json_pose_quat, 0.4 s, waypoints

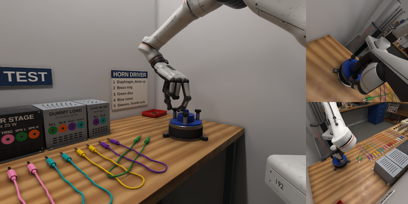R 356 -469 915, 1 1 -100, -80 60 0, 32, tips 21 39 176, 34 92 178, 9 93 177, -14 60 83, -31 59 76. Base. Camera 422 260 1038, 4 -99 -14, -100 -4 0
{"arm": {"position": [0.356, -0.469, 0.915], "rotation": [0.007, -0.446, 0.895, 0.001], "gripper": 0.032, "thumb": [0.021, 0.039, 0.176], "index": [0.034, 0.092, 0.178], "middle": [0.009, 0.093, 0.177], "ring": [-0.014, 0.060, 0.083], "little": [-0.031, 0.059, 0.076]}, "base": [0.000, 0.000, 0.000]}

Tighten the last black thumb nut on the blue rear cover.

{"arm": {"rotation": [0.000, -0.790, 0.613, 0.003], "thumb": [0.021, 0.039, 0.177], "index": [0.034, 0.093, 0.178], "middle": [0.009, 0.093, 0.178], "ring": [-0.014, 0.058, 0.093], "little": [-0.030, 0.055, 0.083]}}
